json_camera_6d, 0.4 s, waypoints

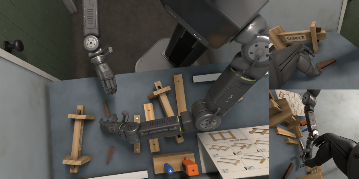R -111 -9 923, 1 80 60, 57 49 -66, 58, tips 13 4 105, 18 75 106, 4 75 105, -11 75 102, -23 75 92. L -129 136 1006, -17 -37 91, 94 -33 4, 31, tips 13 -9 104, 13 -69 105, 5 -37 63, -8 -34 56, -18 -33 51. Base. Camera 1062, 0 -15 -99
{"right": {"position": [-0.111, -0.009, 0.923], "rotation": [0.821, -0.347, 0.454, 0.571, 0.487, -0.660], "gripper": 0.058, "thumb": [0.013, 0.004, 0.105], "index": [0.018, 0.075, 0.106], "middle": [0.004, 0.075, 0.105], "ring": [-0.011, 0.075, 0.102], "little": [-0.023, 0.075, 0.092]}, "left": {"position": [-0.129, 0.136, 1.006], "rotation": [-0.285, -0.867, -0.409, 0.943, -0.331, 0.045], "gripper": 0.031, "thumb": [0.013, -0.009, 0.104], "index": [0.013, -0.069, 0.105], "middle": [0.005, -0.037, 0.063], "ring": [-0.008, -0.034, 0.056], "little": [-0.018, -0.033, 0.051]}, "base": [0.000, 0.000, 0.000]}

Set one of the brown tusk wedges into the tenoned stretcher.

{"right": {"position": [-0.111, -0.009, 0.923], "rotation": [0.820, -0.347, 0.455, 0.572, 0.487, -0.661], "gripper": 0.058, "thumb": [0.013, 0.004, 0.105], "index": [0.018, 0.075, 0.106], "middle": [0.004, 0.075, 0.105], "ring": [-0.011, 0.075, 0.102], "little": [-0.023, 0.077, 0.091]}, "left": {"position": [-0.134, 0.132, 1.034], "rotation": [-0.281, -0.871, -0.403, 0.943, -0.329, 0.055], "gripper": 0.023, "thumb": [0.013, -0.015, 0.104], "index": [0.013, -0.064, 0.105], "middle": [0.005, -0.037, 0.063], "ring": [-0.009, -0.034, 0.055], "little": [-0.018, -0.032, 0.050]}, "base": [0.000, 0.000, 0.000]}
